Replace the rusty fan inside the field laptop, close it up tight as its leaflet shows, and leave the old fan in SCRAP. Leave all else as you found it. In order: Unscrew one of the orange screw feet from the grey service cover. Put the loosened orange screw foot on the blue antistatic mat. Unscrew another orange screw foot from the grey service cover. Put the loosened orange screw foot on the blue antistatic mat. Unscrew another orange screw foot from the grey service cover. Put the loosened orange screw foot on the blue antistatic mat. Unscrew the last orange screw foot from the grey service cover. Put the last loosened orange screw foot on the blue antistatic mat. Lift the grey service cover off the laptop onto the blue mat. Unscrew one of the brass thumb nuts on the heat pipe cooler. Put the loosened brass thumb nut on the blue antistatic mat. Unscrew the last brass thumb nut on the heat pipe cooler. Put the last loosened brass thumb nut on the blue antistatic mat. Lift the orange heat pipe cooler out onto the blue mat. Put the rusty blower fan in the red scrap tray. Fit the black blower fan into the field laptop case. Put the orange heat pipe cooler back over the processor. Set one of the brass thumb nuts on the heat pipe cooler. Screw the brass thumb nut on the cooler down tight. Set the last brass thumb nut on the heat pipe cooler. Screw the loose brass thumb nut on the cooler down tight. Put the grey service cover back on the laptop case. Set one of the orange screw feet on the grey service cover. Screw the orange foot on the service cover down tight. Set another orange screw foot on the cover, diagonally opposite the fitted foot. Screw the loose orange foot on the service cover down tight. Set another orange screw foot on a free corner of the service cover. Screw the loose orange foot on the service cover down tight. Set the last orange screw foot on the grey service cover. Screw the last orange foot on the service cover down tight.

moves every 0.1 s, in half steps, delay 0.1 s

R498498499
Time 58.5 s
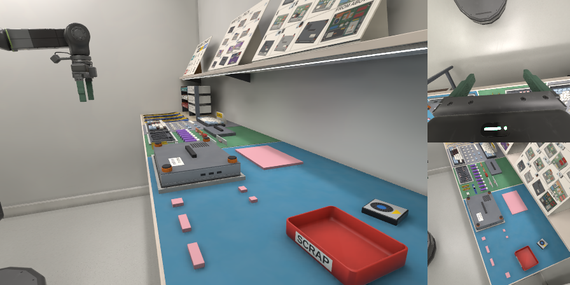C514 R376514480500600500474500597110e294452436

B502499500
B506495500
R501500498 B513490500
B520484500
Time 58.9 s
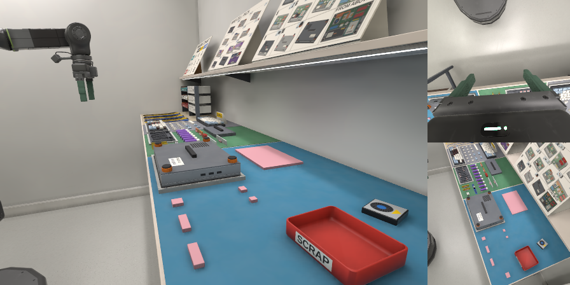C514 R378514479500600500474500597110e297452435

B526479500
B531475500
B536471500
B541468500
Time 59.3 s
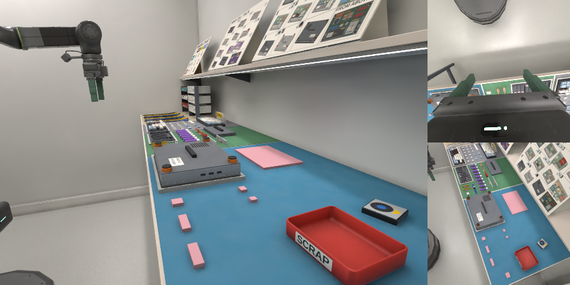C514 R394514473500600500474500597110e313452429

B546464500
B550461501
B553459501
B554457500
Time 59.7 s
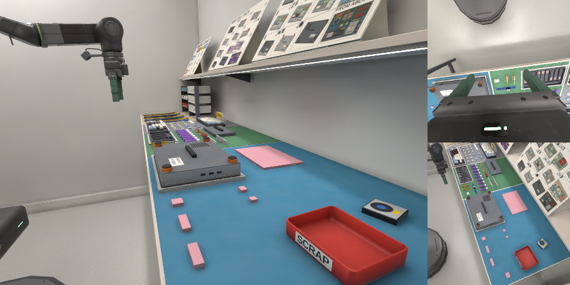C514 R419514464500600500474500597110e337452420

B556456500
B557455500
B557455500
B555456500
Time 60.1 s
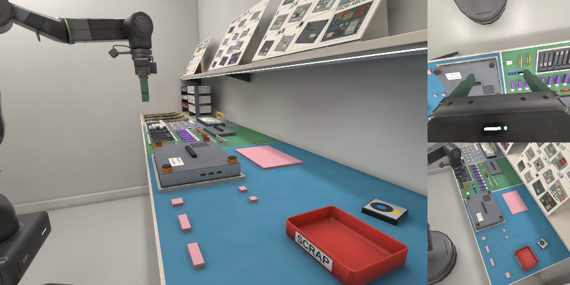C514 R447514453500600500474500597110e366452409

B554458500
B552459500
B549461501
B545464501
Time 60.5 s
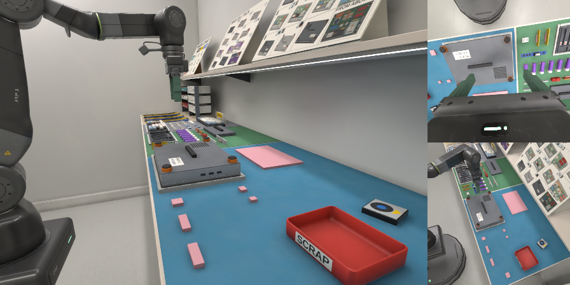C514 R474514442500600500474500597110e392452398

B541468500
B536472500
B531476500
B525480500
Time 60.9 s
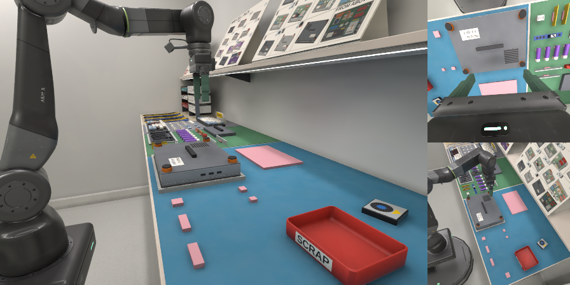C514 R493514435500600500474500597110e411452391

B519485500
B513490500
B506495500
hold
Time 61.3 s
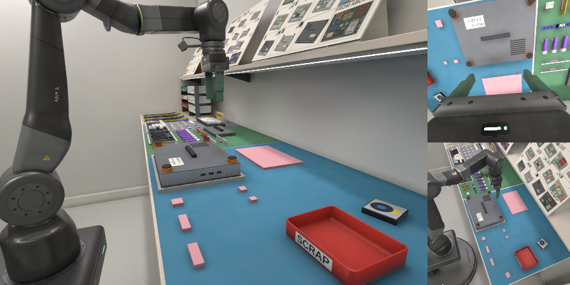C514 R500514432500600500474500597110e418452388

hold
hold
hold
hold
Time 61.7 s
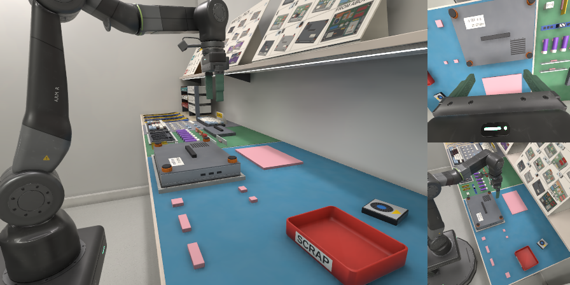C514 R499514432500600500474500597110e418452388

hold
R495508509500526500460
R492520523500554500460
R488536538500566500460
R484546550500566500500
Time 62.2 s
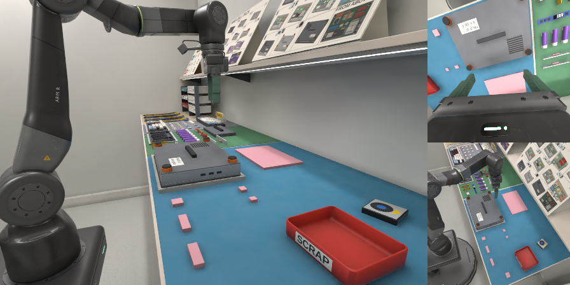C514 R499517436500600500499500600110e419453390

R480558563501566498500
R479564571501566498500
R479564571502566501460
R481558565502566501460
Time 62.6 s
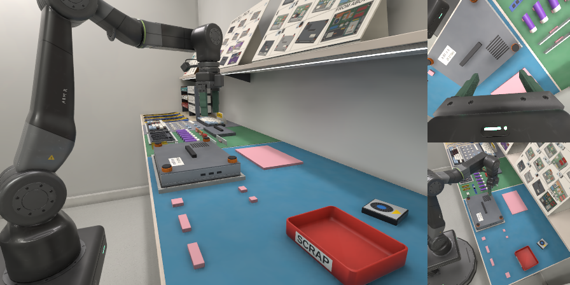C514 R495530450500600499546500589071e421455398

R482552555501566498466
R484546545501564498500
R489540530502560501500
R493534519502552501500
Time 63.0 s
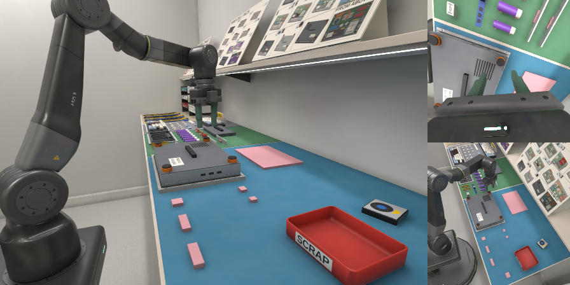C514 R491541461500600499582500558036e423458404

R497526509502532501500
R497518501
hold
hold
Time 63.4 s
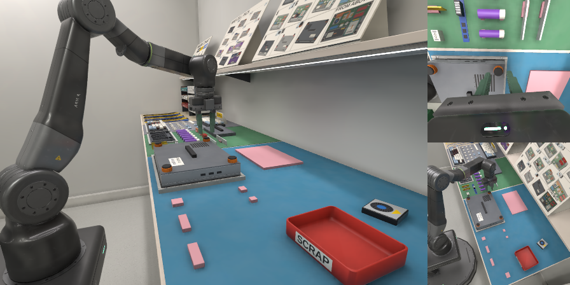C514 R491546463500600500591500541036e424458406

hold
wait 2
R497498497
hold
hold
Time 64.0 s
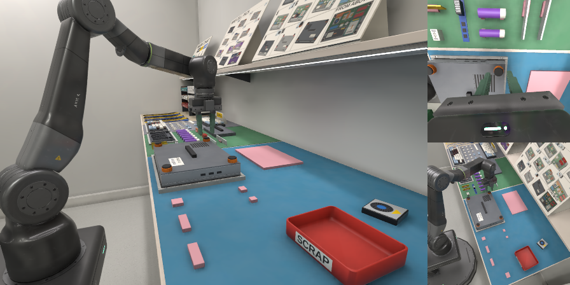C514 R491546463500600500591500541036e424458406

hold
R499506497
R497516497
R497522497
R498520499
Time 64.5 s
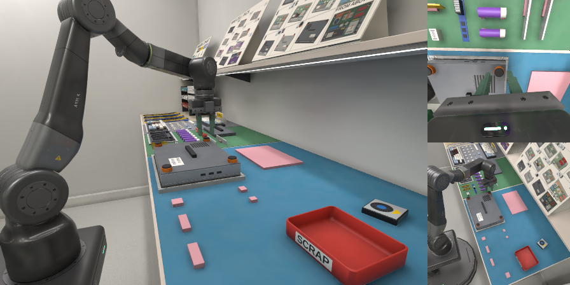C514 R490549463500600500591500541036e424459406

R498516499
R499510497
R499504497501500498500
hold
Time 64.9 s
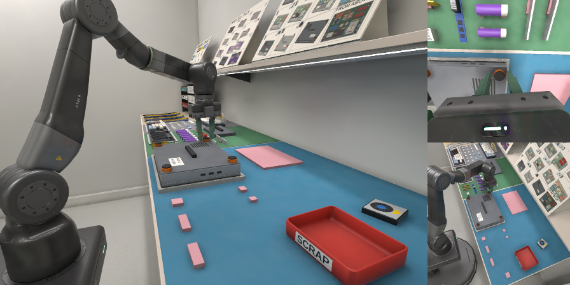C514 R490552463500600500591500541036e425459407

hold
hold
R499498497500494500479
R499498497500480500500
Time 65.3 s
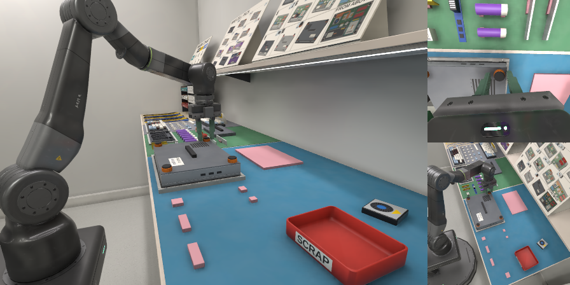C514 R490552463500600500590500543036e425459407

R501498498500442500500
R501498498500402500500
R498498499500384500500
R498498499500380500500
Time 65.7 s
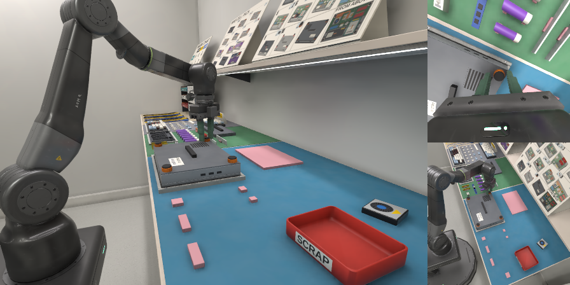C514 R490552463500600500550500587036e425459407

R499498497500378500500
R499498497498378499500
R499498497498376499500
R499498497500376500500
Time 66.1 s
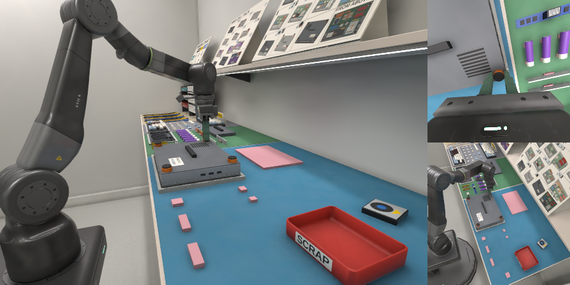C514 R490552463500600500463500593024e425459407

R499498497500378500500
R499498497498378499500
R499498497498378499500
R499498497500378500500
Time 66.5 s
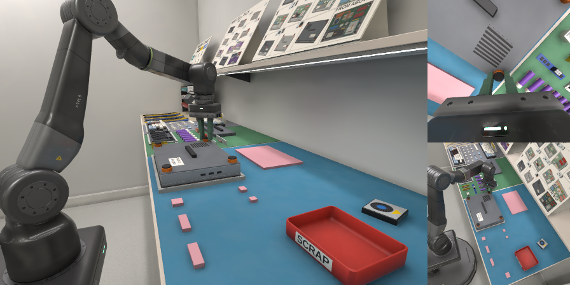C514 R490552463500600500404500529024e425459407

R499498497500378500500
R499498497500378500500
R499498497500378500500
R499498497500378500500
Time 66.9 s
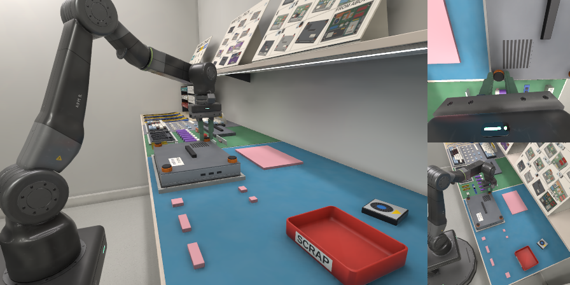C514 R491552463500600500417500444024e425459407

R497498497500378500500
R497498497500378500500
R497498497500378500500
R497498497500378500500
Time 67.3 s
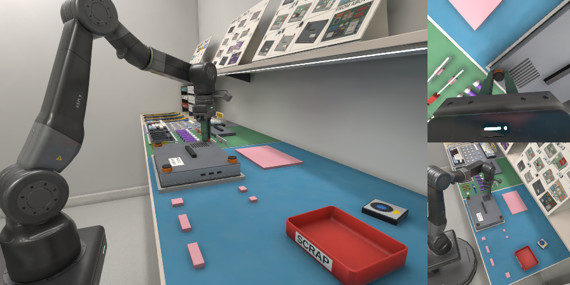C514 R491552463500600500492500400024e425459407

R497498497500378500500
R497498497500386500500
R497498497500428500500
R497498497500472500500
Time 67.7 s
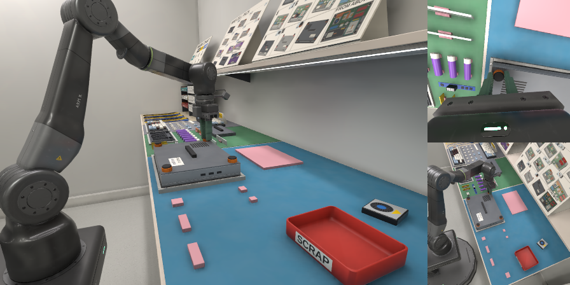C514 R491552463500600500562500422024e425459407

hold
hold
R499498497500500500500
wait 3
R497498497500508500510
R497498497500522500507
